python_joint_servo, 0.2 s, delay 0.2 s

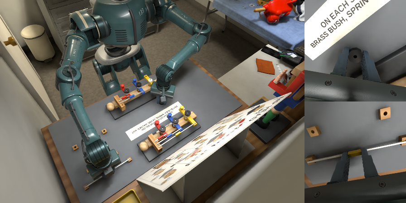R joints 94 35 -115 35 111 -80 -2, 612 -424 901, 1 0 -100, 1 100 0, 25. L joints 89 8 -97 86 -91 83 27, 443 -32 884, 0 0 -100, -77 -63 0, 25. Torso joints 366. Base. Camera 895 -431 1699, -48 36 -80, 58 82 2
right.servo_j([1.643, 0.607, -2.003, 0.603, 1.931, -1.396, -0.042])
right.gripper.move(0.025)
left.servo_j([1.546, 0.144, -1.695, 1.495, -1.586, 1.441, 0.470])
left.gripper.move(0.025)
torso.move(0.366)
base.move(0.000, 0.000, 0.000)

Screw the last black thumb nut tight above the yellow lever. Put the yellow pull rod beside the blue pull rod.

right.servo_j([1.642, 0.608, -2.002, 0.604, 1.932, -1.396, -0.042])
right.gripper.move(0.000)
left.servo_j([1.609, 0.151, -1.649, 1.510, -1.531, 1.504, 0.639])
left.gripper.move(0.001)
